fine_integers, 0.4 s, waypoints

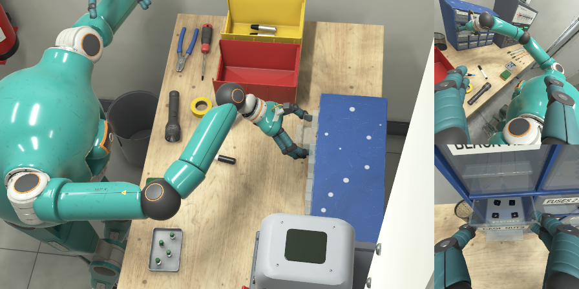R 697 32 1087, 77 0 -63, 0 -100 0, 89, tips 0 -57 146, 12 49 147, -12 48 147. L 203 252 1280, 48 -80 -38, -73 -60 34, 126, tips 0 75 145, 12 -74 147, -12 -74 147. Camera 735 -928 2654, -14 50 -86, 99 14 -8
69663,3175,108669,28380,-82,13465,8862,0,-5723,14598,1152,4858,14695,-1151,4841,14693,20335,25231,127996,20224,-6896,10971,12610,0,7516,14544,1151,-7410,14652,-1151,-7410,14652

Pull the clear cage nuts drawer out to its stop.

68778,3213,108661,28376,-39,13454,6945,0,-4218,14532,1151,3681,14592,-1151,3638,14590,20332,25263,128000,20221,-6890,10975,12610,0,7516,14543,1151,-7410,14652,-1152,-7410,14652
